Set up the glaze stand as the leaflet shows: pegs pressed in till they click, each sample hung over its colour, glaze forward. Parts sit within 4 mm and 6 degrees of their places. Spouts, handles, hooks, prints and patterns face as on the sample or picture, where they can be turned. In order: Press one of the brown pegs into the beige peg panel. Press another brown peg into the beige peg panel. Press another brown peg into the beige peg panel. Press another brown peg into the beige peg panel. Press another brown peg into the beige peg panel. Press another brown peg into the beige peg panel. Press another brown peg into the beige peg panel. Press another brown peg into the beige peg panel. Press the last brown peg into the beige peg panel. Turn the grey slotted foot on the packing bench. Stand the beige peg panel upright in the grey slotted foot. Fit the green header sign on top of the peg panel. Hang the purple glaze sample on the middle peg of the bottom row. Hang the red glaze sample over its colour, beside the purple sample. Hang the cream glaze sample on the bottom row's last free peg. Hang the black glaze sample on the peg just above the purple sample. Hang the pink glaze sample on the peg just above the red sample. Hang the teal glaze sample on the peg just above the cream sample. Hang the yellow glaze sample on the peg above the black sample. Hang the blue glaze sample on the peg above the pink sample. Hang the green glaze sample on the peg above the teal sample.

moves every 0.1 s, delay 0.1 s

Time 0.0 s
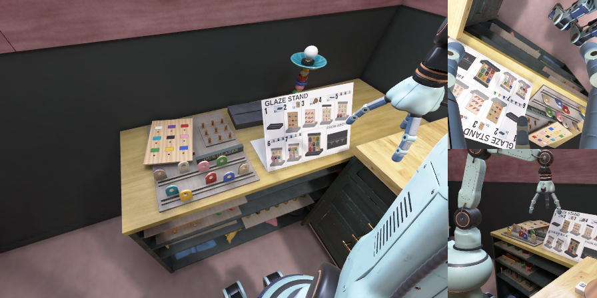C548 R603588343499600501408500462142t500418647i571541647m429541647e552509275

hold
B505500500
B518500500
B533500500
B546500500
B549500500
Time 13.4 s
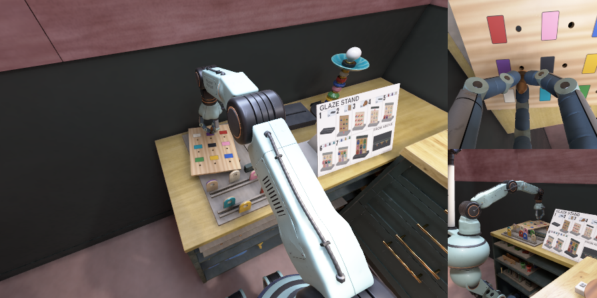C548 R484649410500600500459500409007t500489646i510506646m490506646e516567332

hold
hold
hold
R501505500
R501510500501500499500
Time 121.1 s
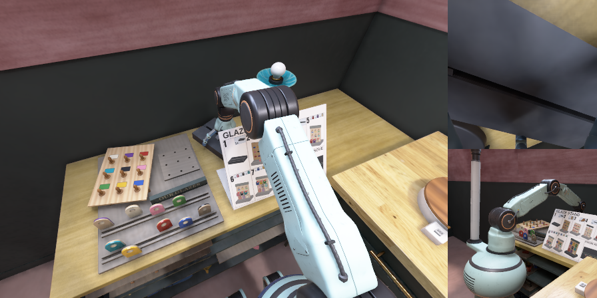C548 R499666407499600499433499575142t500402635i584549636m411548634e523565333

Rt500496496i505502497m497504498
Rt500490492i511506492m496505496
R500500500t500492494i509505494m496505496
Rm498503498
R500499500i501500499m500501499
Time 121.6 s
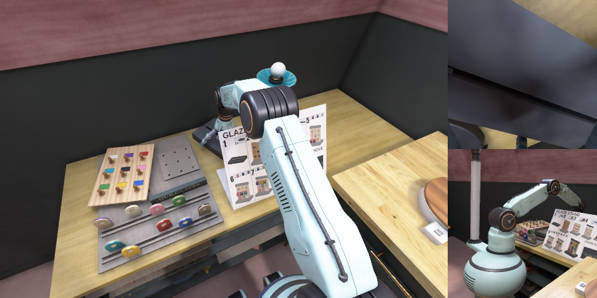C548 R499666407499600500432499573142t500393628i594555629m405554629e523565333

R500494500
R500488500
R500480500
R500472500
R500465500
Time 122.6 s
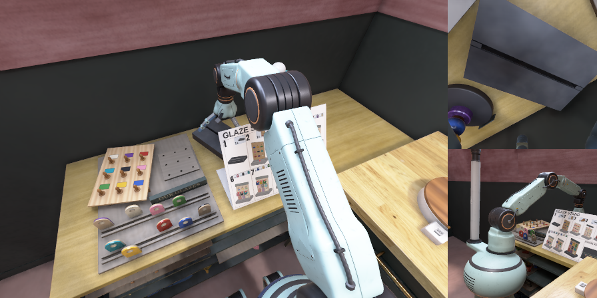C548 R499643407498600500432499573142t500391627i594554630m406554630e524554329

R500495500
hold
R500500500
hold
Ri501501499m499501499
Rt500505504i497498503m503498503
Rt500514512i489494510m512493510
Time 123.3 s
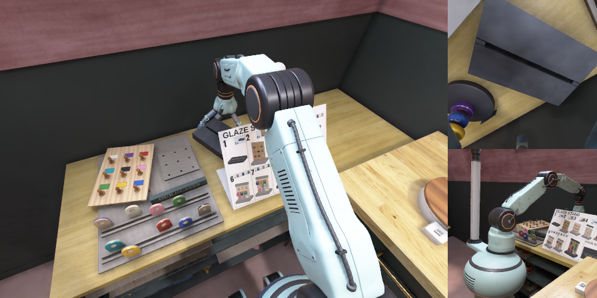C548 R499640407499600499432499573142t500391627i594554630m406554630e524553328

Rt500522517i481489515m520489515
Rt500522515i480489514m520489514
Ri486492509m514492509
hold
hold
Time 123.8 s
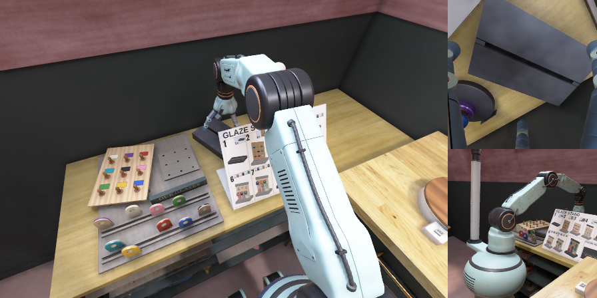C548 R499640407499600499432499573142t500416646i574543645m426543645e524553328

hold
R495500495499496498500t500508500i492495500m508495500
R488499488497492496500t500512500i489494500m511494500
R481498481495487494500m510494500
R477497475494483493500t500508499i491495499m509495499
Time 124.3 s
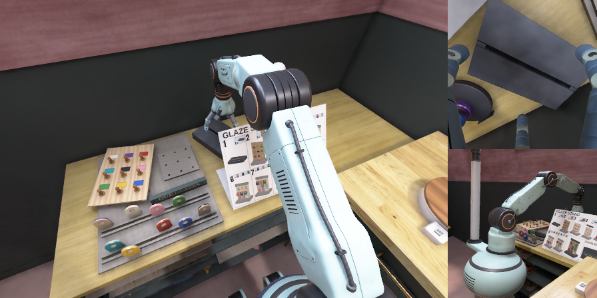C548 R497640405501600498428503569132t500426647i564537647m436537647e522553327

R474496471493480492500t500506500i491494500m510494500
R474494469492479491500t500505500i490494500m510494500
R475493469492479490500t500506500i490494500m510494500
R476491469492479489500t500507500i490494500m510494500
R477489469492479489500t500508500i490494500m510494500
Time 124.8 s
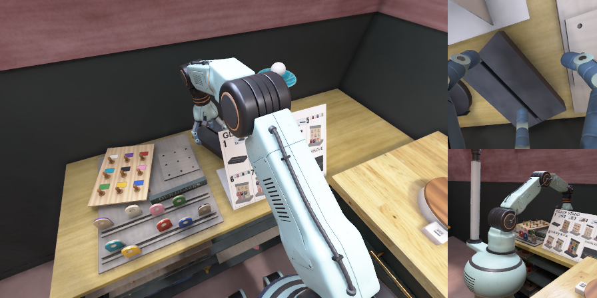C548 R485637389519597489410522537103t500436647i550529647m450529647e511552322

R478488469492479489500t500508500i490494500m510494500
R478486469492479489500t500508500i490494500m510494500
R479485469492480488500t500509500i489494500m510494500
R480483468492480488500t500509500i489494500m511494500
R480481468492480487500t500511500i489494500m511494500
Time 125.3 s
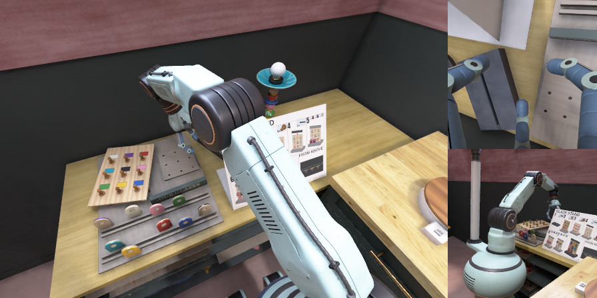C548 R473630372544589488410544496072t500449647i536520647m465520647e499552315

R480478468492480486500t500512500i489494500m511494500
R480478468493481486500t500512500i490494500m509495500
R483478471494484488500t500512500i495497500m505497500
R486481475495487490500t500513500i496498500m504498500
R489485481496490492500t500504499i498499499m502499499
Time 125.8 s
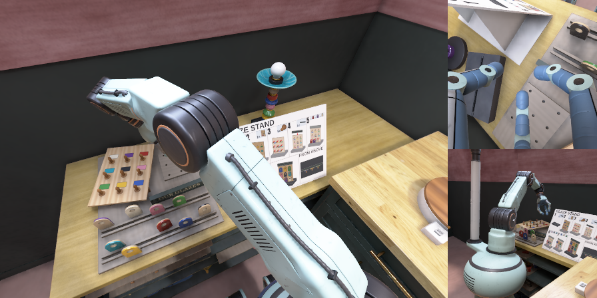C548 R465619357565576497429559462041t500465647i522513647m478513647e488551304

R492489487497493493500t500507497i488493495m511493495
R496494493498496496500t500505500i499499500m501500500
Rt500508498i491495496m508495496
Rt500516494i483490490m517490490
Rt500500501i504503502m496502502
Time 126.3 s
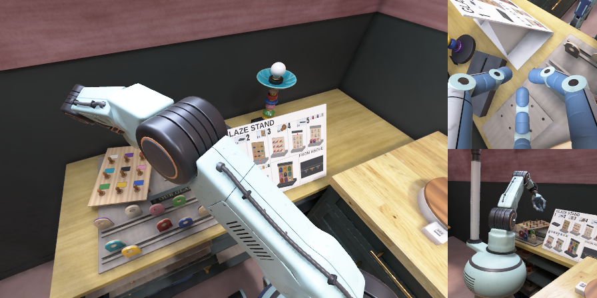C548 R461612349573568503443564449021t500478646i515508645m485509645e485551300

hold
Ri512508506 B500503500
B500508500
B500513500
B501518501
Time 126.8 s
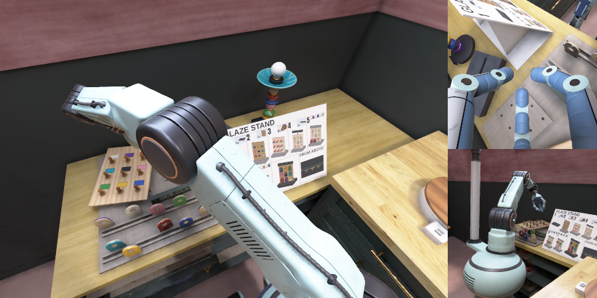C548 R461613349573568503442564449026t500479646i518511647m482510647e484551300

B501523501
B501527501
B501531500
B501533500
B501535501
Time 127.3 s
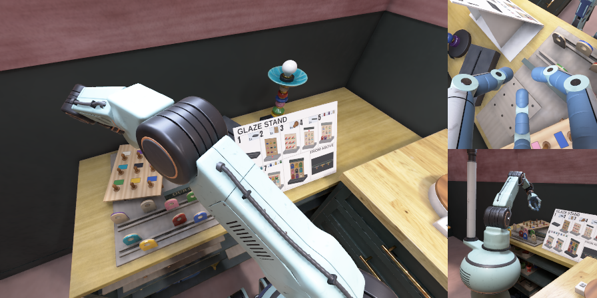C548 R461613349573568503442564449027t500478647i519511647m481510647e485551300

B501536501
B501536501
B501536501
B500534501
B500532501
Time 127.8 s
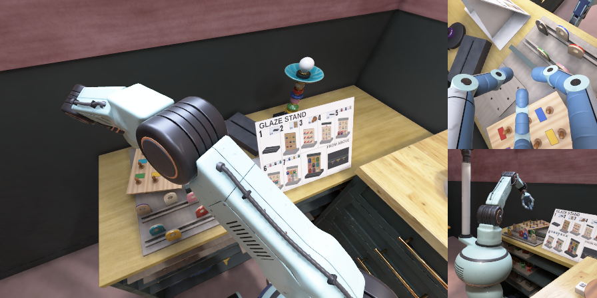C548 R461613349573568503442564449027t500478647i519511647m481510647e485551300

B501529500
B501525500
B501522500
B501517501
B500512501
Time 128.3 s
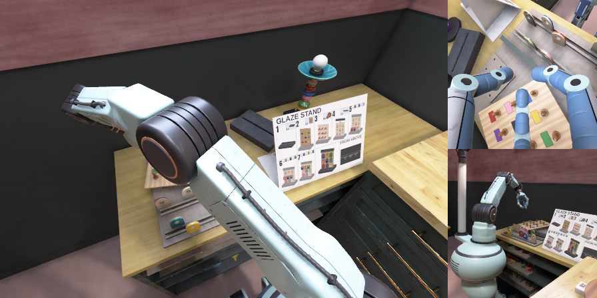C548 R461613349573568503443564449027t500478647i519511647m481510647e485551300

B500506500
hold
hold
hold
hold
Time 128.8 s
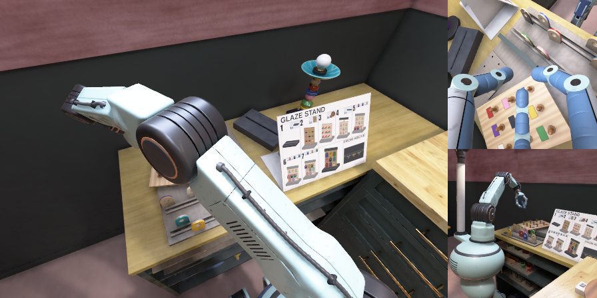C548 R461613349573568503442564449027t500478647i519511647m481510647e485551300

hold
R494508500503498498500
R488517500506495497500
R480526500509492496500
R475533499512490495500
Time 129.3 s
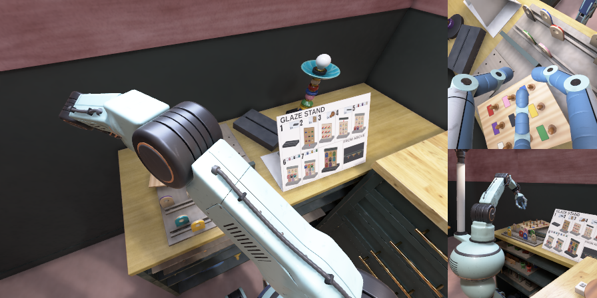C548 R458616349575566508446568450027t500478647i519511647m481510647e482553299

R469539496514487494500
R466542494515485495500
R463543491515483497500
R463542488515483498500
R464541485514482499500
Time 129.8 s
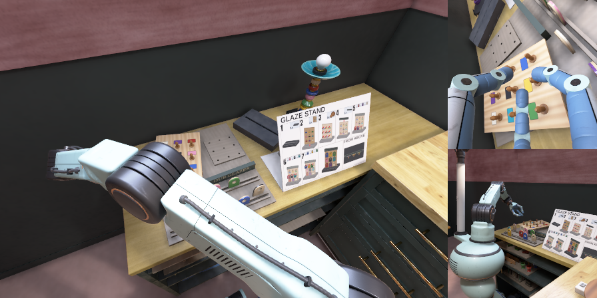C548 R442636348574553542464584459027t500478647i519511647m481511647e469569291

R464541483512482499500
R470534485509485500500
R478528487507488501500
R488524492504492501500
R496519497
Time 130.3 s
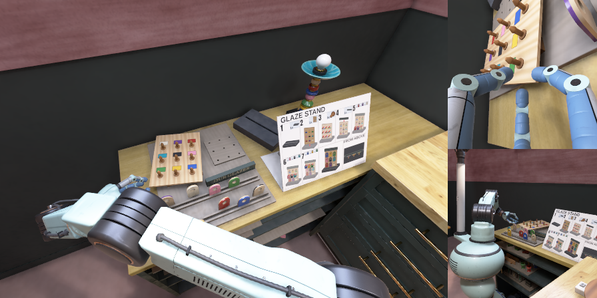C548 R425656341559540570475591468027t500478647i519511647m481511647e460585280

R499511500
R500503500
R500501500500500500500
R500500500
R500501501
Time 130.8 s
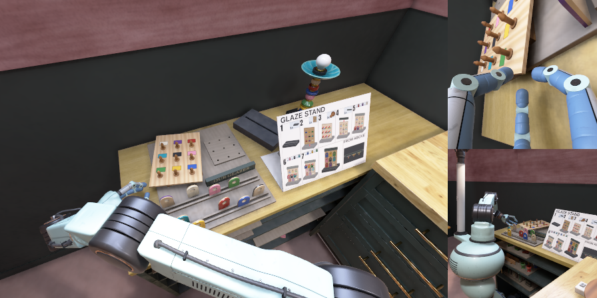C548 R423661340557540572476592469027t500478647i519511647m481511647e459589279

R503505503
R506509506
R508508509
R508505511
R509502512
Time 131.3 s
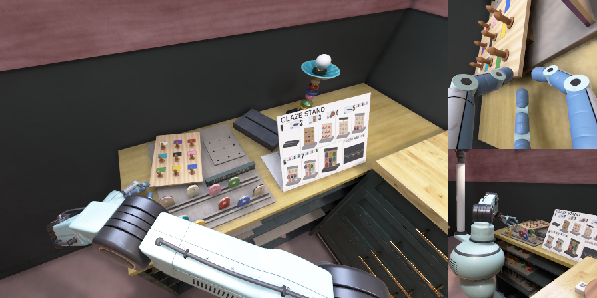C548 R425664343557539572476592469027t500478647i519511647m481511647e459590281

R510500513
R510500513
R509500512
R507499508
R504497505
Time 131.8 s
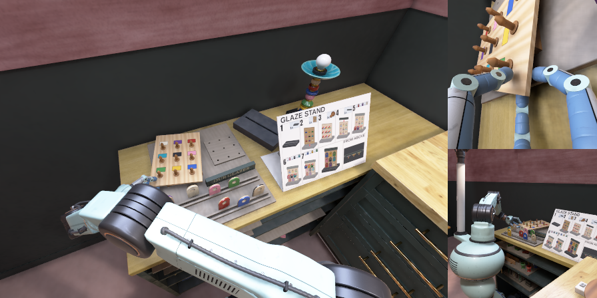C548 R430664349557539572476592469027t500478647i519511647m481511647e461587285

R502496503
R501495501
hold
R500498500
hold
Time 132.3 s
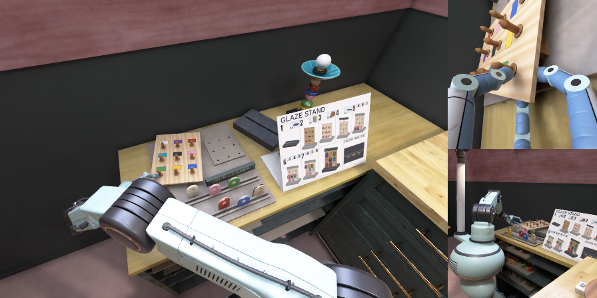C548 R432662351557540572476592469028t500478647i519512647m481511647e462585286

Ri500499499
hold
R500503500
R500505500i501498500m499499499
R501504501
R502501502
R501497502
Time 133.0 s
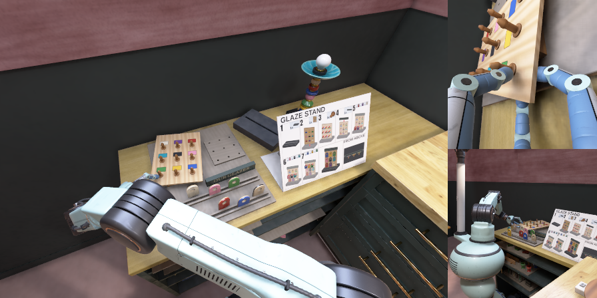C548 R432664351557540572476592469028t500478647i519511646m481511646e462586286

R500494501i499500500m500500501
hold
Ri499500500
Rm501500500
hold
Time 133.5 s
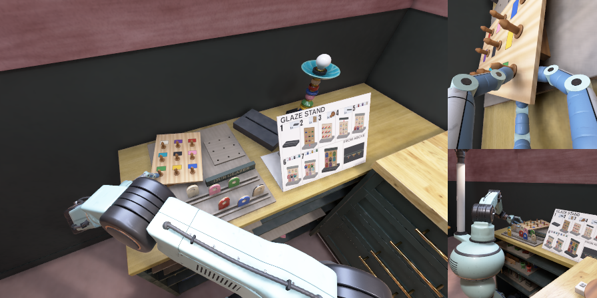C548 R432662351557540572476592469028t500478647i519512647m481511647e462585286

Rt500510500i501500500m504498500
Rt500521493m506496499
Rt500523489i496497499m508494498
Rt500523486i494496499m508494497
Rt500523484i491493499m507492497
Rt500522484i491491498m505489496
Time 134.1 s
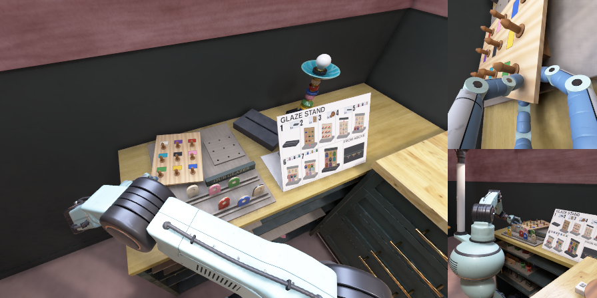C548 R432662351557540572476592469017t500494642i519513647m485512647e462585286

Rt500522483i491486497m503484495
Rt500522482i491482493m503483494
Ri492480492m503483494
Ri493480493m503482494
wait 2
R500493500
R500486500
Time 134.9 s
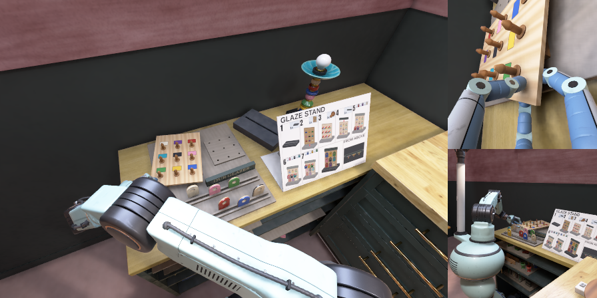C548 R432662351557540572476592469014t500498641i517513648m484514647e462585286

R500478500
R501470501499500500500
R502460502495500503500
R503453504491500507500
R505450506489500509500
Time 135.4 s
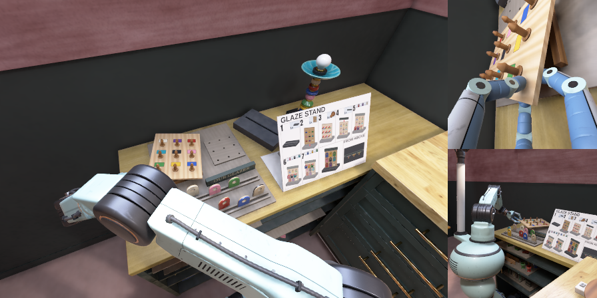C548 R433649352556543571474590466014t500497641i516514648m484514646e466572286

R506450507488500509500
R506452508488500509500
R506453509488501509500
R508453511488501509500
R510454512488500509500
